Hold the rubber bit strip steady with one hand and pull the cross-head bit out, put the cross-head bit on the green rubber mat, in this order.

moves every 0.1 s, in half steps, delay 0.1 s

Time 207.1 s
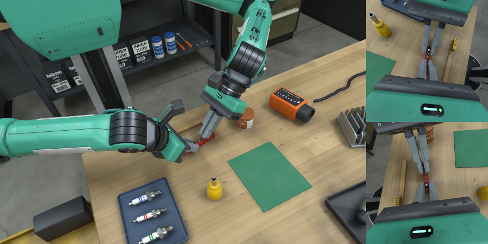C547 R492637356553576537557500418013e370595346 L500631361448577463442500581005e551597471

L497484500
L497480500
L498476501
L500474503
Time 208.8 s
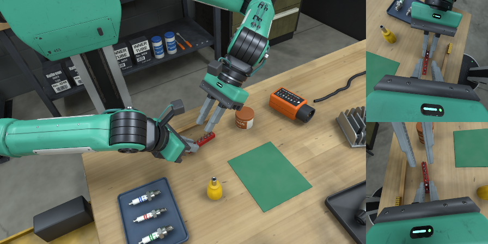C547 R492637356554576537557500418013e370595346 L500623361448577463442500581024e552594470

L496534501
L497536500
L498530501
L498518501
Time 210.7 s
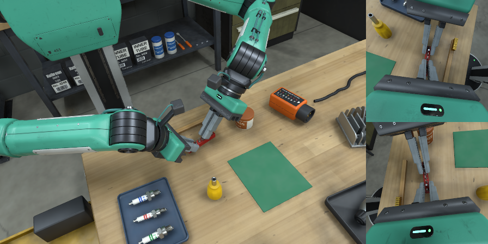C547 R492636356554576537557500418013e370595346 L500631360448577463442500582006e551597471

R497500502 L498480501
L498482501
L498478501
L497476502
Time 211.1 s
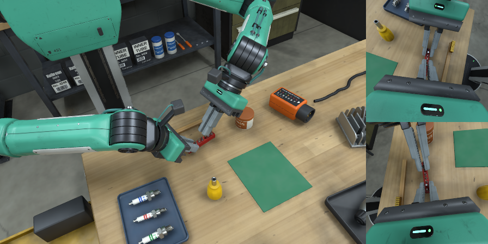C547 R492637356554576537556500417013e370595346 L500627360447576463442500582006e551596471

L497478502
L498484501
L498490501
hold
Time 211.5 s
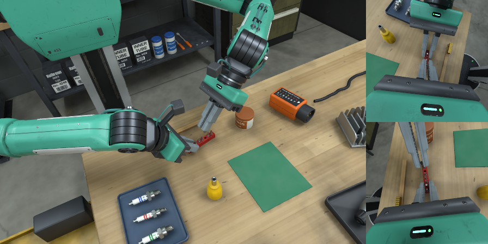C547 R492637356554576537556500417013e370595346 L500624361447576463442500582006e551595470

hold
R498498501500500500517 L513490488
L529482473
L549482455
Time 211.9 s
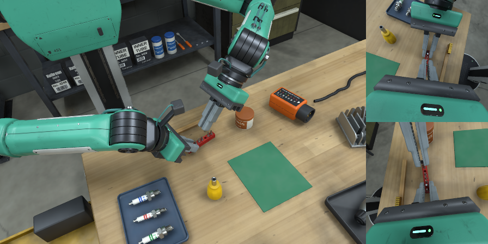C547 R492637356554576537556500417013e370595346 L500623360447576463442500582006e551595469

R496494501 L565486443
R493480498 L573492437
R488460494 L574498436
R478436491 L573510437
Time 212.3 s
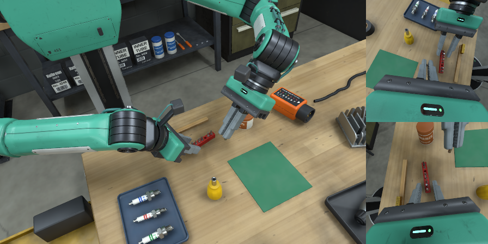C547 R492636356553576537556500417030e369594346 L512620350447576463443500582006e550595460

R466420488 L566522442
R456416485 L552536453500498497500
R451426482 L537544469
R452446486 L519540483
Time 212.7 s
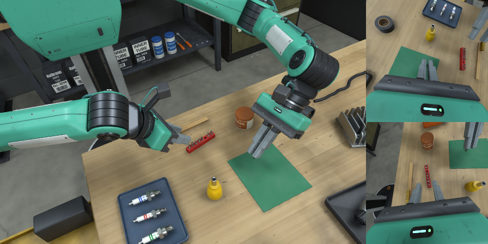C547 R487622353554576536556500417030e364587342 L527623338447576463443500582006e547597448

R459464489 L506532495
R474482495 L500520500
L498510501
L498504501
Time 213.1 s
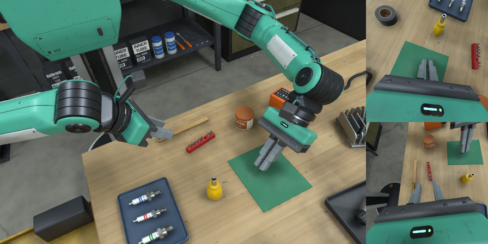C547 R478612350554576536556500417030e357584339 L531632334448577463442500582006e545599446

hold
hold
L498500501500500500540
L498500501500500500540
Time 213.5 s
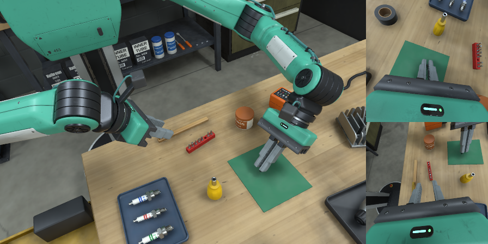C547 R478612350554576537556500417030e357584339 L531632334448577463442500582006e545599446

L498498501500500500534
L497496502
hold
hold
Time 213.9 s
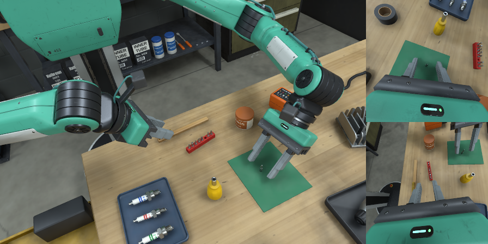C547 R478612350554576537556500417030e357584339 L531633334447576463442500582050e545599446

L498496501
L498486501
L498472501
L498448504e508478494
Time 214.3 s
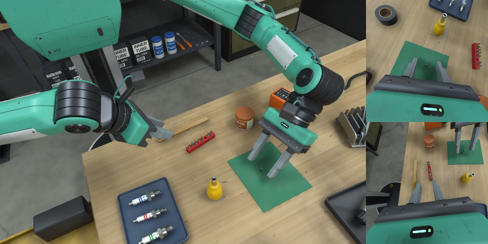C547 R478612350554576537556500417030e357584339 L531631334447576463442500582050e545599446

L498430507e512470496
L499418516
L499416526
L503428533
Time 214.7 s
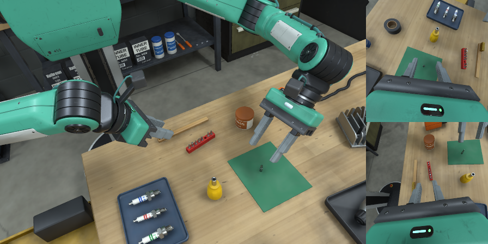C547 R478612350554576537556500417030e357584339 L532617336448577463442500582050e547594447

L501446534
L500470523
hold
hold
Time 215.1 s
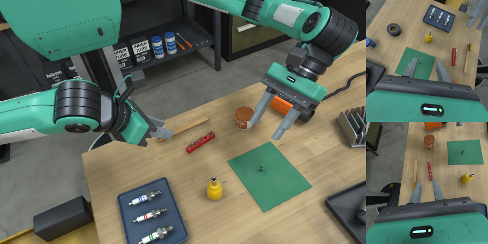C547 R478612350554576537556500417030e357584339 L532607342448576463442500581050e550590452

hold
hold
hold
hold
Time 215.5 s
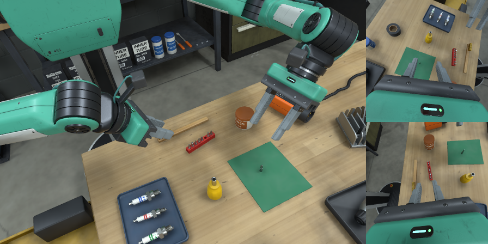C547 R478612350554576537556500417030e357584339 L532608341447576463442500582050e550590451

hold
hold
hold
hold
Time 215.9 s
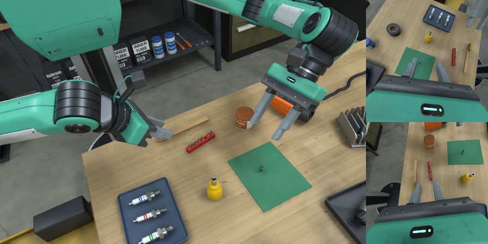C547 R478612350554576537556500417030e357584339 L532608342447576463442500582050e550590451

done
